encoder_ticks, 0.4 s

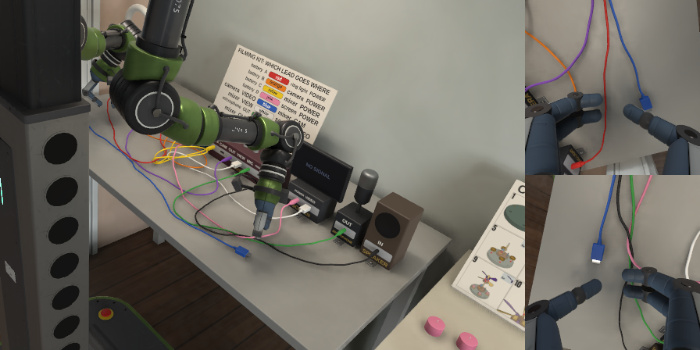R joints 16 -19 96 -29 -104 -48, 256 -323 55, 2 0 -100, 85 52 2, 25, tips 0 -22 129, 12 20 130, -12 20 130. L joints 26 -10 92 -31 -105 -57, 301 383 74, 3 -3 -100, -88 48 -4, 25, tips 0 22 129, 12 -21 131, -12 -20 131. Torso joints 816. Base. Camera -494 -842 742, 70 51 -50, 66 -73 18
2229,1835,3142,1720,862,1505,25,0,-22,129,12,20,130,-12,20,130,2344,1936,3099,1697,854,1399,25,0,22,129,12,-21,131,-12,-20,131,816,0,0,2048

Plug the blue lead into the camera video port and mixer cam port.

2316,1825,3107,1787,860,1631,26,0,-22,129,12,21,130,-12,21,130,2534,1982,2996,1717,885,1467,25,0,22,129,12,-21,130,-12,-20,130,816,0,0,2048
